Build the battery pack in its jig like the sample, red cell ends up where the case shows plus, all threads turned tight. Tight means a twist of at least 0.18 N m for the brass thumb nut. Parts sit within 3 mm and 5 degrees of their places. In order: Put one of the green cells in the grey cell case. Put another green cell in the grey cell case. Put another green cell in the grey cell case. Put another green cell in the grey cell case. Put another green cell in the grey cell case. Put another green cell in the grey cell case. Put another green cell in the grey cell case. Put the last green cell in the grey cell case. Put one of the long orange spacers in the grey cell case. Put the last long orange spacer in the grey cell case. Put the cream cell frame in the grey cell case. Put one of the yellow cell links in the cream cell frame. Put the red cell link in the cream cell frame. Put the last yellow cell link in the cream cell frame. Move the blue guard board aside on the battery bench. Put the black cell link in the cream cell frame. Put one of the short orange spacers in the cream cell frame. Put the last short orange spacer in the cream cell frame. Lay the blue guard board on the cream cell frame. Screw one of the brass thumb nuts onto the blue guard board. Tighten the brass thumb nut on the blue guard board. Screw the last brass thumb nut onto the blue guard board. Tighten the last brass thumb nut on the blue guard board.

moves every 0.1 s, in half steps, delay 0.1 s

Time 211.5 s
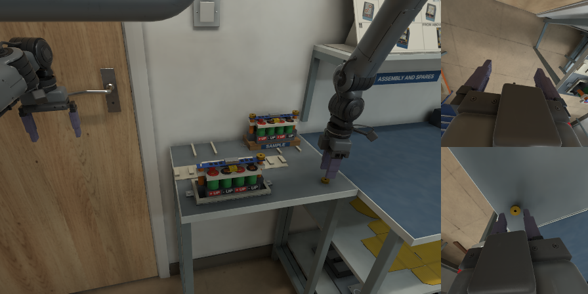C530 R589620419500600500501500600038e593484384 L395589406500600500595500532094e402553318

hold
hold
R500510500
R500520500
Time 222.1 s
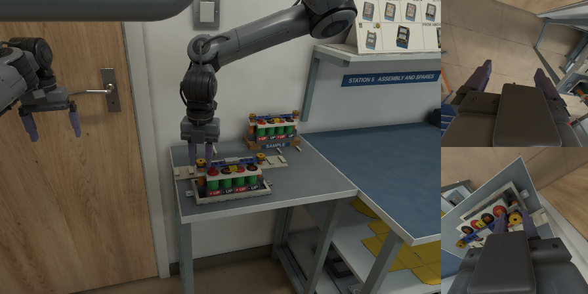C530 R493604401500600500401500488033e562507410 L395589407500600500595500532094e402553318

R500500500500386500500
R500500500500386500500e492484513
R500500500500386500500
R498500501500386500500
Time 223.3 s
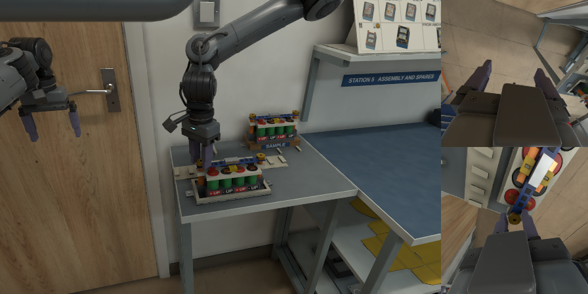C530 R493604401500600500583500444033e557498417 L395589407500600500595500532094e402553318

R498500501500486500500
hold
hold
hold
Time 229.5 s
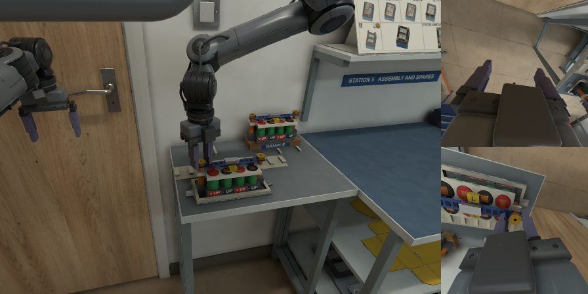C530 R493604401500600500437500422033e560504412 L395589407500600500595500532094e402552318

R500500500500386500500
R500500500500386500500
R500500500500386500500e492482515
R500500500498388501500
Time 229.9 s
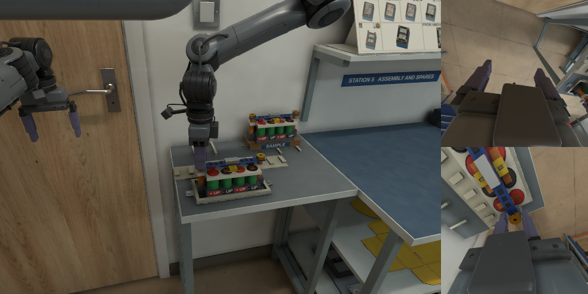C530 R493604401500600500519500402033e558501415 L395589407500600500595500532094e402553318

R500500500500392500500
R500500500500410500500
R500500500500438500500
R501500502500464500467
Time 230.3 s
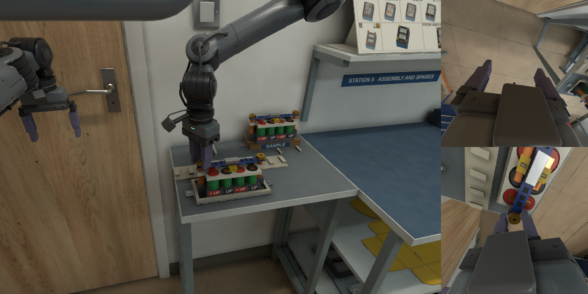C530 R493604401500600500580500441033e557499417 L395589407500600500595500532094e402553318

hold
hold
hold
hold
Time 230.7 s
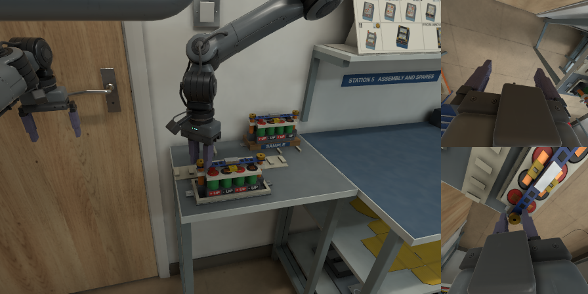C530 R493604401500600500586500449025e557499417 L395589407500600500595500532094e402553318

hold
R499500498500508500500
R499500498500524500500
R499500498500550500500
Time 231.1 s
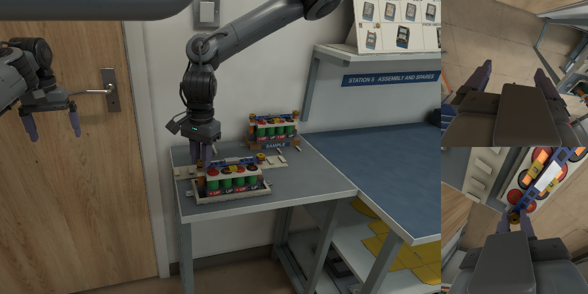C530 R493604401500600500584500445025e557499417 L395589407500600500595500532094e402553318

R499500498500580500500
R500500500500602500500
R500500500500612500500
R500500500500614500500e506510492
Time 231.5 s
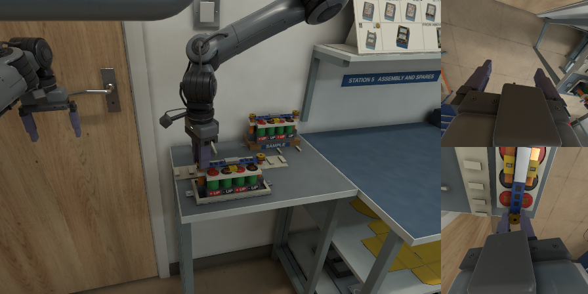C530 R493604401500600500533500406025e559502414 L395589407500600500595500532094e402553318

R500500500500614500500
R498500501500614500500
R498500501500614500500
R498500501500614500500
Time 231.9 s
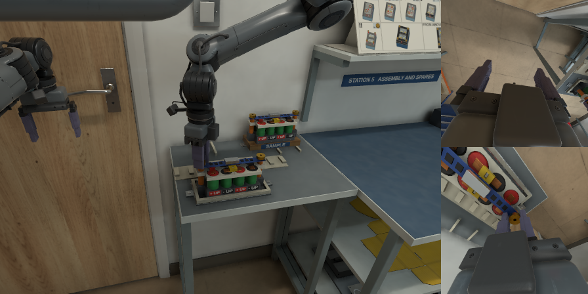C530 R493604401500600500449500414025e560505412 L395589406500600500595500532094e402553318

R499500503500614500500
R499500503500614500500e506508492
R501500502500614500500
R501500502500616500500
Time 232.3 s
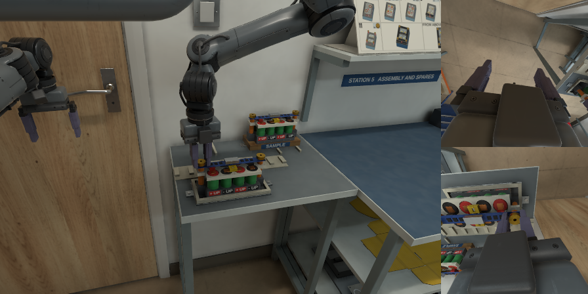C530 R493604401500600499401500484025e561507409 L395589406500600500595500532094e402553318

R501500502500616500500
R501500502500614500500
R503500501502614499500
R503500501502614499500e504508492
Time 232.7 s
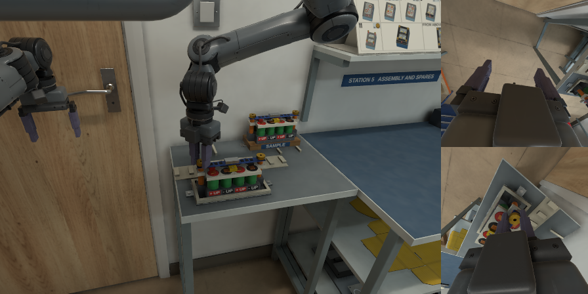C530 R493604401500600500425500566025e563510406 L395589406500600500595500532094e402553318

R503500501500614500500
R503500501500614500500
R503500501500614500500
R504500499500614500500
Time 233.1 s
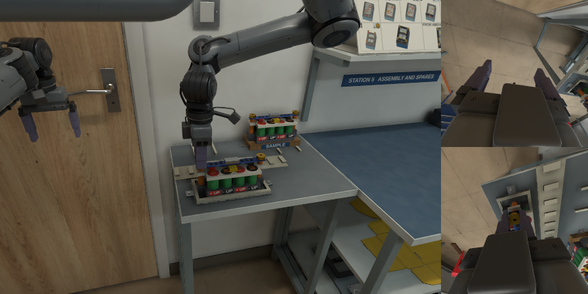C530 R493604401500600500503500600025e564513404 L395589407500600500595500532094e402553318

R504500499500616500500
R504500499500612500500e501506491
R502500499499608498500
R502500499500590500500
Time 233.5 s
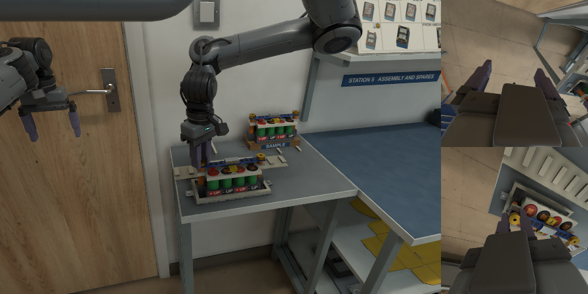C530 R493604401500600500578500562025e564515402 L395589407500600500595500532094e402553318

R502500499500562500500
R502500499500536500500
hold
hold
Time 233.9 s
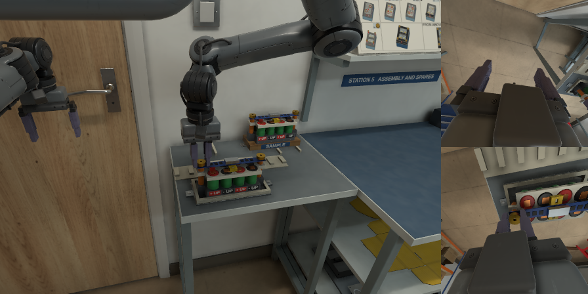C530 R493604401500600501597500525025e564516400 L395589407500600500595500532094e402553318

hold
R501500497500500500510
R501500497500500500508
hold
hold
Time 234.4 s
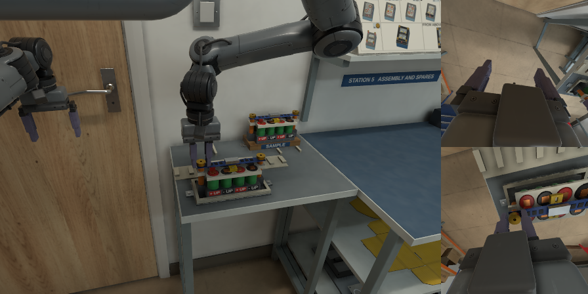C530 R493604401500600501597500525034e564516400 L395589407500600500595500532094e402553318

R500500500500490500500
R499500503500476500500
R499500503500450500500
R500498500500420500500
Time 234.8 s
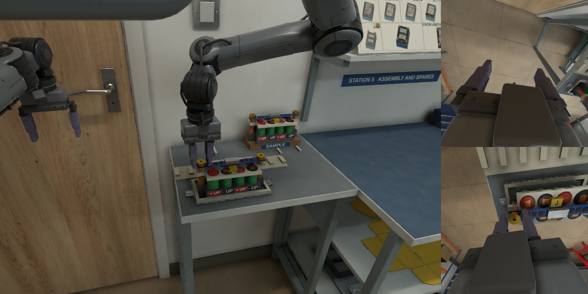C530 R493604401500600500589500545033e564516401 L395589407500600500595500532094e402553318

R500498500500400500500
R500500500500390500500e497486516
R500500500500386500500
R500498500500386500500
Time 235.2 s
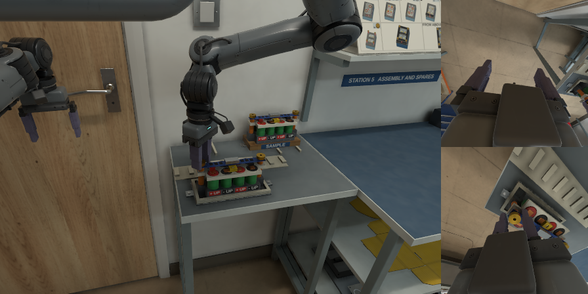C530 R493604401500600500529500596033e564513404 L395589407500600500595500532094e402553318

R500500500500386500500
R500500500500386500500
R500500500500386500500e494484515
R500500500500386500500
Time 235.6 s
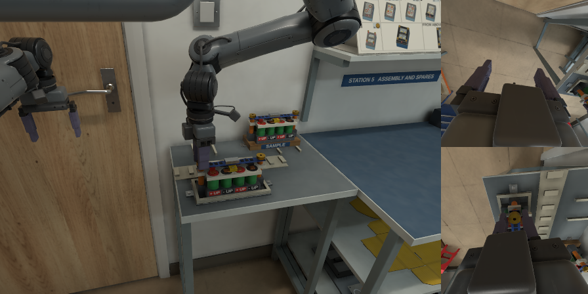C530 R493604401500600500444500583033e563510406 L395589407500600500595500532094e402553318

R500500500500386500500
R499500498500386500500
R500500500500386500500
R500500500500386500500
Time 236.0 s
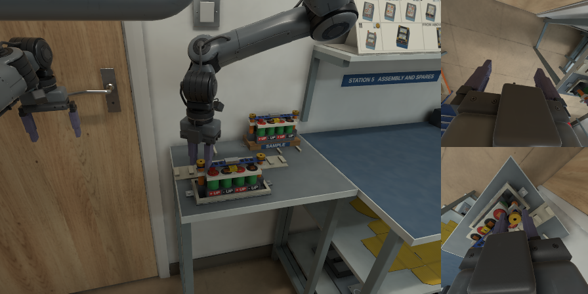C530 R493604401500600500401500510033e562508409 L395589407500600500595500532094e402553318

R500500500500386500500e492484515
R500500500500384500500
R501498502500384500500
R500500500500386500500
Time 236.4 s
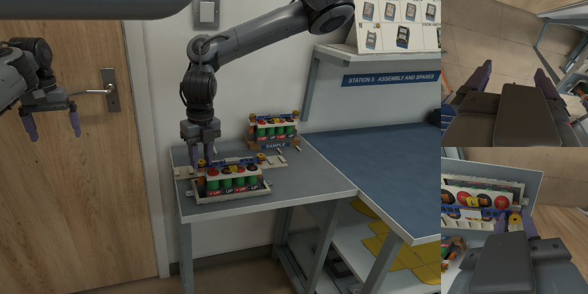C530 R493604401500600500429500430033e560505411 L395589407500600500595500532094e402553318

R499500498500386500500
R500500500500386500500
R500500500500386500500
R500500500498386501500e491482516
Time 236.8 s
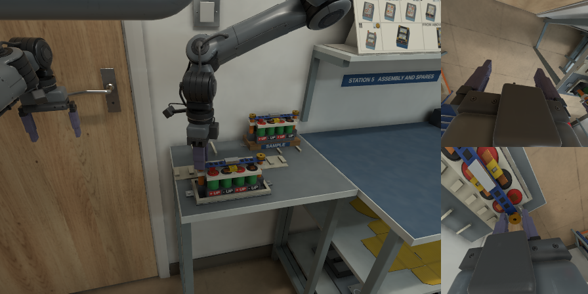C530 R493604401500600500509500400033e559503414 L395589407500600500595500532094e402553318

R500500500498388501500
R501500502500392500500
R500500500500410500500
R500500500500438500500
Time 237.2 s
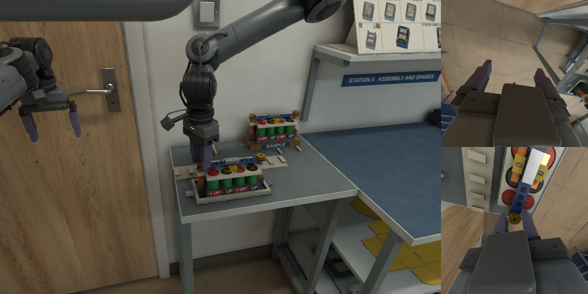C530 R493604401500600500577500436033e557499416 L395589407500600500595500532094e402553318

R500500500500464500467
hold
hold
hold
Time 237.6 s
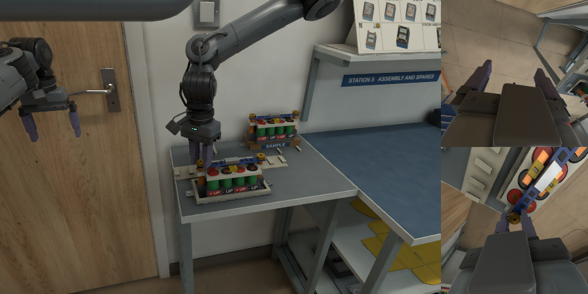C530 R493604401500600500586500449025e557499417 L395589407500600500595500532094e402553318

hold
hold
R500500500500508500500
R500500500500524500500
R500500500500550500500
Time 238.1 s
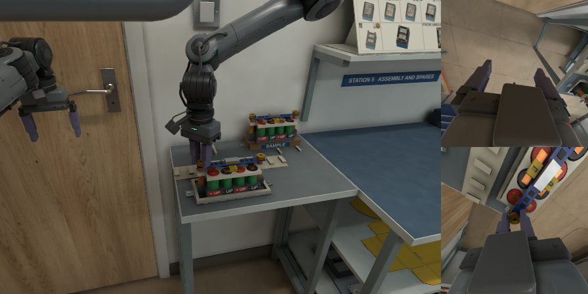C530 R493604401500600500582500442025e557499416 L395589407500600500595500532094e402553318

R500500500500580500500
R500500500500602500500
R500500500500610500500e506510492
R500500500500614500500
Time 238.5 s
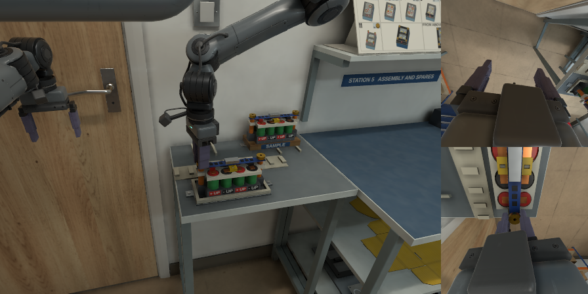C530 R493604401500600500523500403025e559502414 L395589407500600500595500532094e402553318

R500500500500614500500
R500500500500614500500
R498500501500614500500
R498500501500614500500
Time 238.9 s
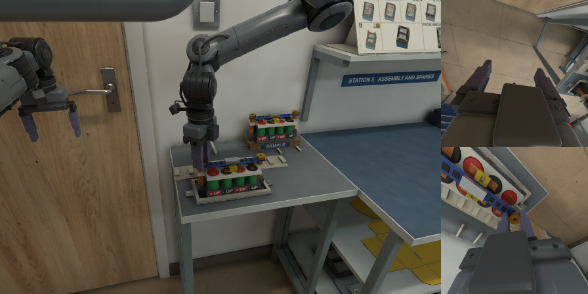C530 R493604401500600500440500420025e560505412 L395589407500600500595500532094e402553318

R499500503500614500500
R501500502500614500500e506506492
R501500502500616500500
R501500502500616500500
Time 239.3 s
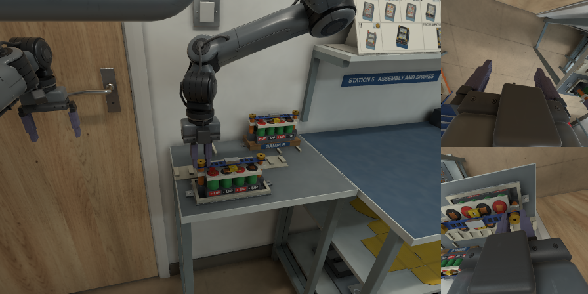C530 R493604401500600500400500496025e562507409 L395589407500600500595500532094e402553318

R501500502500614500500
R501500502500614500500
R501500502500614500500
R501500502500614500500e502508493
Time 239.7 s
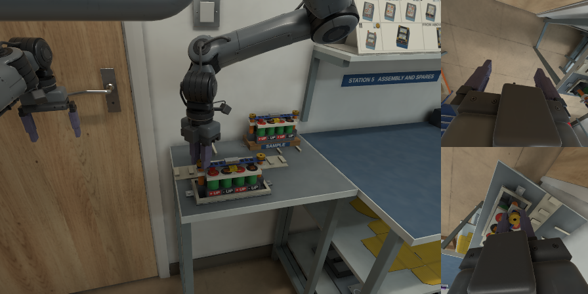C530 R493604401500600500433500574025e563510406 L395589406500600500595500532094e402553318

R503500501500616500500
R503500501500616500500
R503500501500614500500
R502500499499614498500
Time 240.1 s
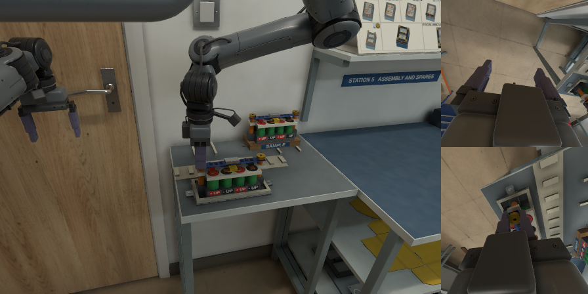C530 R493604401499600500515500599025e564513404 L395589407500600500595500532094e402553318

R502500499499614498500
R502500499500612500500
R502500499500608500500e501506491
R502500499500590500500
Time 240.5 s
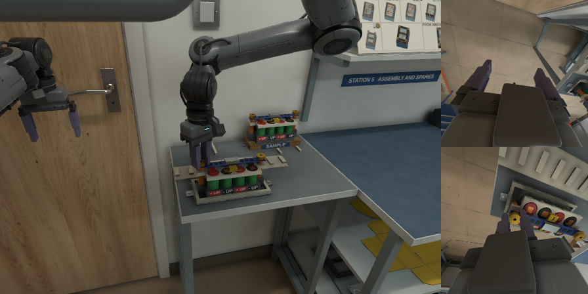C530 R493604401500600500584500554025e564515401 L395589407500600500595500532094e402553318

R502500499500562500500
R502500499500536500500
hold
hold
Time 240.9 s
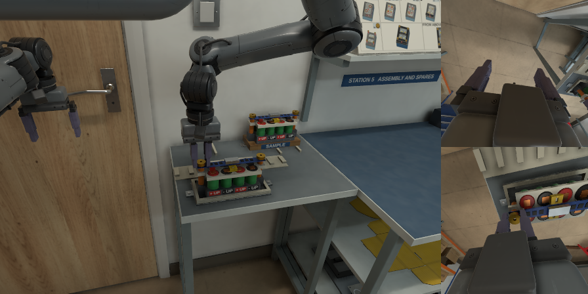C530 R493604401500600500597500525025e564516400 L395589407500600500595500532094e402553318

R502500499500500500500
hold
R502500499500500500510
R502500499500500500508
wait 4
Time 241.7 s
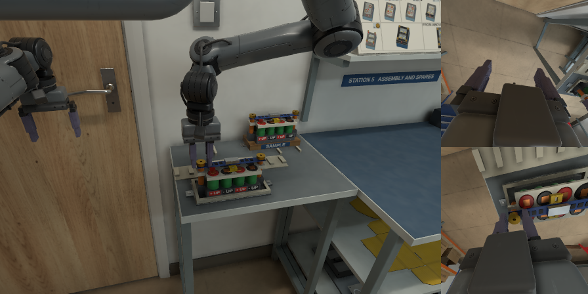C530 R493604401500600500597500525033e564516400 L395589407500600500595500532094e402553318

R498500501500492500500
R498500501500478500500
R500500500500454500500
R500498500500428500500
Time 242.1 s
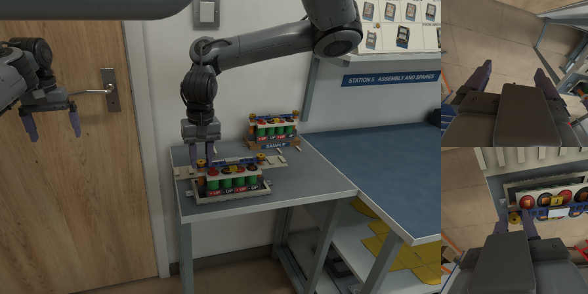C530 R493604401500600500593500537033e564516401 L395589407500600500595500532094e402553318

R500498500500408500500
R500500500500398500500e497486516
R500500500500394500500
R500498500500392500500
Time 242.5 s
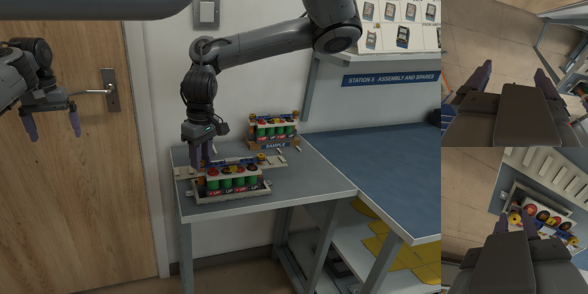C530 R493604401500600500546500589033e564513404 L395589407500600500595500532094e402553318

R500500500500392500500
R500500500500394500500
R500500500500394500500
R500500500500392500500
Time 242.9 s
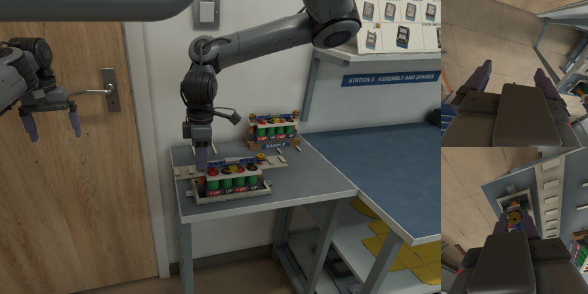C530 R493604401500600500466500594033e563511405 L395589407500600500595500532094e402553318

R500500500500392500500e494484515
R500500500500392500500
R500500500500392500500
R500500500500394500500
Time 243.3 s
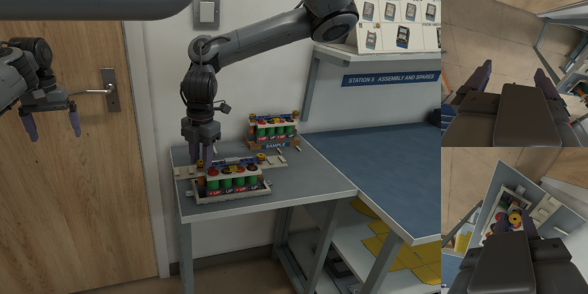C530 R493604401500600500408500538033e562508408 L395589407500600500595500532094e402553318

R500500500500394500500
R500498500500392500500
R500498500500392500500
R500500500500392500500e492484515
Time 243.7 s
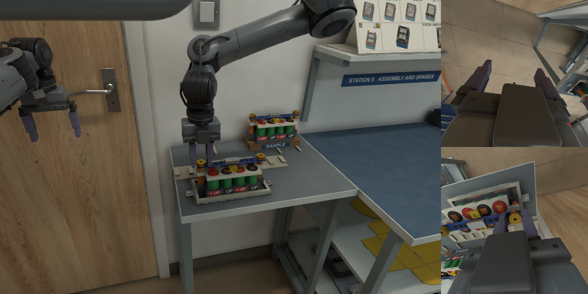C530 R493604401500600500409500458033e561506410 L395589407500600500595500532094e402553318

R500500500500392500500
R500500500500392500500
R499500498500396500500
R498500501500402500500
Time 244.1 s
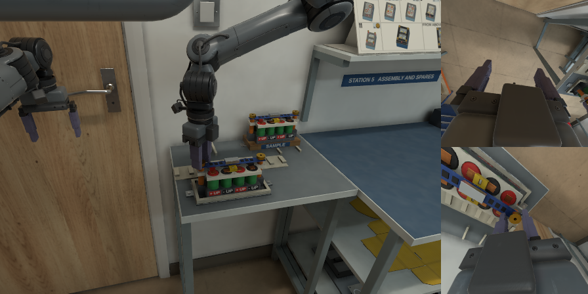C530 R493604401500600500469500405033e560503413 L395589407500600500595500532094e402553318

R500500500500418500500
R500500500498444501500
R500500500498468501467
hold
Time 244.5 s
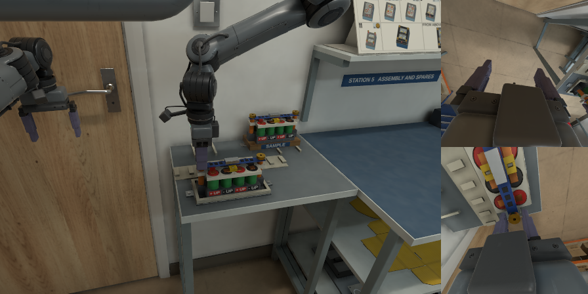C530 R493604401500600500522500403033e559502414 L395589407500600500595500532094e402553318

hold
hold
hold
hold
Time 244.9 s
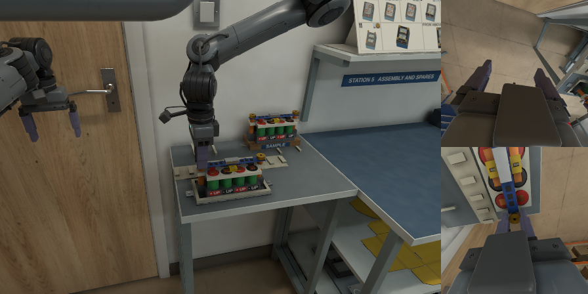C530 R493604401500600500525500403025e559502414 L395589407500600500595500532094e402553318

R500500500500508500500
R500500500500522500500
R500500500500548500500
R500500500500576500500e501506496
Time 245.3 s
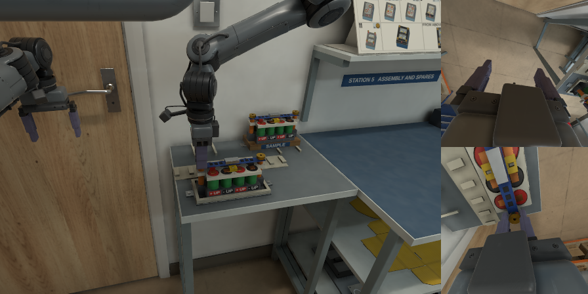C530 R493604401500600500506500400025e559503413 L395589407500600500595500532094e402553318

R500500500500596500500
R500500500500606500500
R500500500500610500500
R500500500500610500500
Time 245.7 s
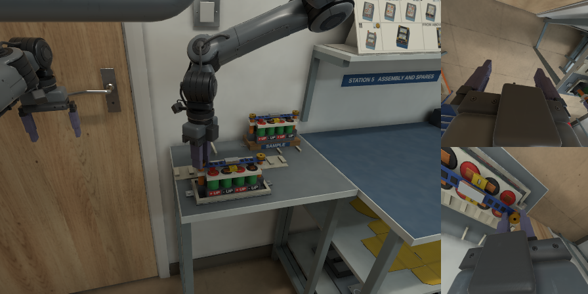C530 R493604401500600500433500425025e561505411 L395589407500600500595500532094e402553318

R500500500499610498500
R500500500499610498500
R500500500500610500500e504506492
R500500500500610500500
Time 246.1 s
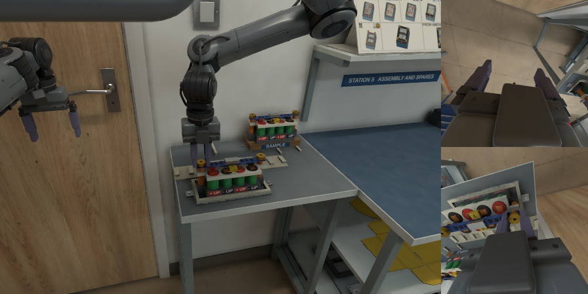C530 R493604401500600500400500500025e562508409 L395589407500600500595500532094e402553318

R500500500500610500500
R500500500500610500500
R500500500500612500500
R500500500500612500500
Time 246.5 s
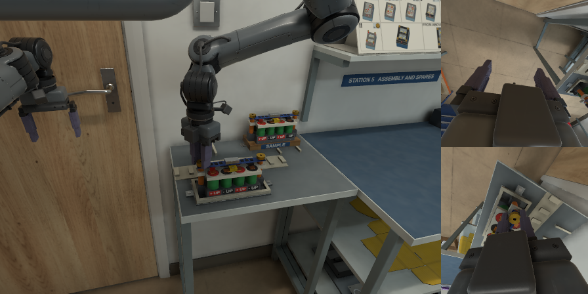C530 R493604401500600500434500576025e563510406 L395589407500600500595500532094e402553318

R500500500500610500500
R500500500500610500500e500508494
R500500500500608500500
R500500500500604500500
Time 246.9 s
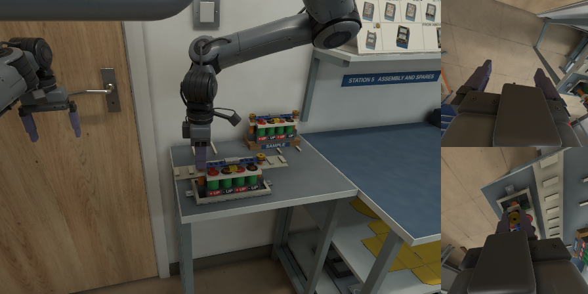C530 R493604401500600500513500599025e564513404 L395589407500600500595500532094e402553318

R500500500500586500500
R500500500500558500500
R500500500500534500500
hold
